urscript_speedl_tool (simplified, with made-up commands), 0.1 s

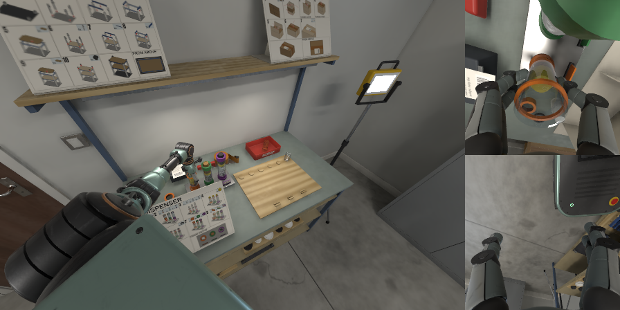R 241 1058 -225, 11 99 9, -79 4 61, 126, tips 0 -75 146, 12 74 147, -12 74 147. L -235 739 573, 0 100 0, 64 0 -77, 42, tips 0 30 145, 12 -29 146, -12 -29 147. Base. Head 35 43. Camera 1699, 0 69 73, 100 0 0

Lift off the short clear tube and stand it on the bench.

right: speedl(in_tool([0.000, 0.000, 0.000, 0.00, 0.00, 0.00]), a=5)
right: rq_move(0)
right: set_thumb([0.000, 0.000, 0.000])
right: set_index([0.000, 0.000, 0.000])
right: set_middle([0.000, 0.000, 0.000])
left: speedl(in_tool([0.002, -0.001, -0.097, 0.00, 0.00, 0.00]), a=5)
left: rq_move(201)
left: set_thumb([0.000, 0.000, 0.000])
left: set_index([0.000, 0.000, 0.000])
left: set_middle([0.000, 0.000, 0.000])
set_base([0.000, 0.000, 0.00])
set_head([0.00, 0.00])
